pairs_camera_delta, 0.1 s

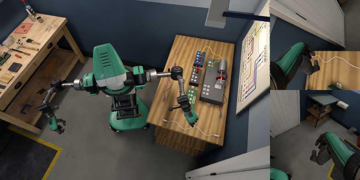R -522 281 1203, 45 41 79, 1 88 -47, 10, tips 18 29 107, 17 65 108, 6 44 74, -10 40 66, -22 39 59. L 409 229 1191, 38 38 84, -29 -82 50, 9, tips 18 -29 106, 18 -64 108, 7 -43 74, -10 -40 66, -21 -39 59. Base. Camera 1347, -11 -49 -86

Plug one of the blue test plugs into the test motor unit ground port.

R: position x=+0 y=+0 z=-1 rotation rx=-0.1 ry=+0.0 rz=+0.0 grip=-1 thumb thumb_x=+0 thumb_y=+0 thumb_z=+1 index index_x=+0 index_y=+0 index_z=+0 middle middle_x=+0 middle_y=+0 middle_z=+0 ring ring_x=+0 ring_y=+0 ring_z=-1 little little_x=+1 little_y=+0 little_z=+0 | L: position x=+43 y=-14 z=+16 rotation rx=-2.6 ry=-7.9 rz=-3.9 grip=+1 thumb thumb_x=+0 thumb_y=+0 thumb_z=+0 middle middle_x=+0 middle_y=+0 middle_z=+0 ring ring_x=+0 ring_y=+0 ring_z=+0 little little_x=+1 little_y=+0 little_z=+0 | base forward=+0 left=+0 turn_left=+0.0
